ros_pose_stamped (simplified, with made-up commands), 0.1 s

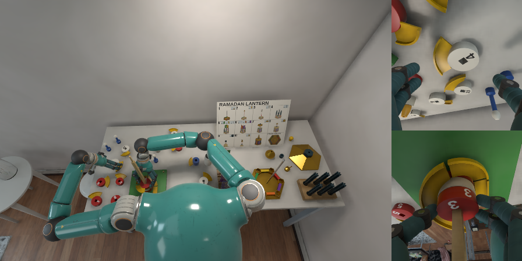R 263 239 83, -41 9 -91, -23 -97 0, 49, tips 0 -33 145, 12 33 146, -12 33 147. L 406 446 67, 35 -24 -91, 57 82 0, 101, tips 0 60 145, 12 -58 147, -12 -58 147. Base. Camera -141 -16 1112, 57 -2 -82, -6 -100 -1
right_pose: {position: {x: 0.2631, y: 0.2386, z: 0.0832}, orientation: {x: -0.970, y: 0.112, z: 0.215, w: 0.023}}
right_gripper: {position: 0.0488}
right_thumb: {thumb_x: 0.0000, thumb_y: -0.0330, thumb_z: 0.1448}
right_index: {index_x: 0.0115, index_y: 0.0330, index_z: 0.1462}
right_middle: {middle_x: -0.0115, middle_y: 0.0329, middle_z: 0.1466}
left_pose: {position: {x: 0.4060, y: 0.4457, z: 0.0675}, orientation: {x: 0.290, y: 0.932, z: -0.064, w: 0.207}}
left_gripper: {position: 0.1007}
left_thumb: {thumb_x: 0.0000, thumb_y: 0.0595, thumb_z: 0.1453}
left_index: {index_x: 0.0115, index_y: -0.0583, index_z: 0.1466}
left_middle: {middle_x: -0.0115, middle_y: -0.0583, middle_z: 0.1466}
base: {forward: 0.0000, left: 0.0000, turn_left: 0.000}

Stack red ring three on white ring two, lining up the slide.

right_pose: {position: {x: 0.2631, y: 0.2386, z: 0.0822}, orientation: {x: -0.970, y: 0.111, z: 0.215, w: 0.023}}
right_gripper: {position: 0.0353}
right_thumb: {thumb_x: 0.0000, thumb_y: -0.0340, thumb_z: 0.1448}
right_index: {index_x: 0.0115, index_y: 0.0320, index_z: 0.1462}
right_middle: {middle_x: -0.0115, middle_y: 0.0319, middle_z: 0.1466}
left_pose: {position: {x: 0.4097, y: 0.4423, z: 0.0435}, orientation: {x: 0.289, y: 0.932, z: -0.065, w: 0.207}}
left_gripper: {position: 0.0854}
left_thumb: {thumb_x: 0.0000, thumb_y: 0.0455, thumb_z: 0.1463}
left_index: {index_x: 0.0115, index_y: -0.0493, index_z: 0.1476}
left_middle: {middle_x: -0.0115, middle_y: -0.0493, middle_z: 0.1476}
